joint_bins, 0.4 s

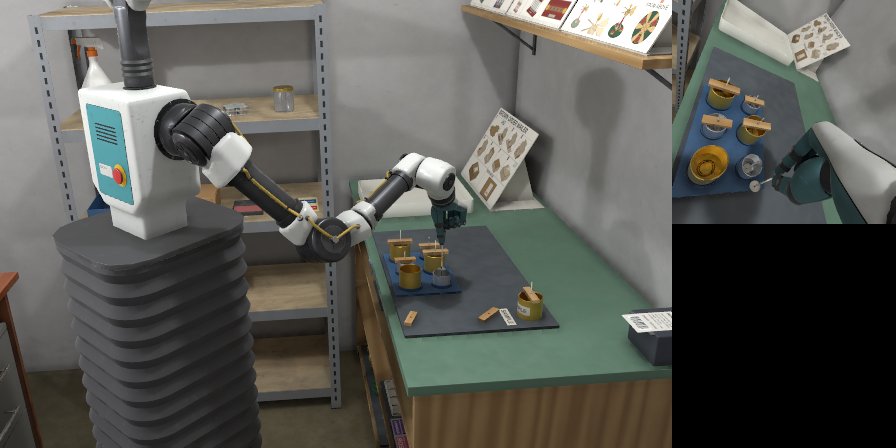R joints 30 26 84 37 -79 -20, 568 -375 167, 0 -1 -100, 95 31 0, 0, tips 15 37 125, 17 51 125, 6 44 72, -10 40 65, -22 39 59. Torso joints 428. Base. Camera -765 -1285 850, 67 64 -37, 68 -73 -3

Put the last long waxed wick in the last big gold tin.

108 105 168 102 114 146 0 128 128 128 128 128 128 128 128 128 128 128 128 128 128 128 128 128 128 128
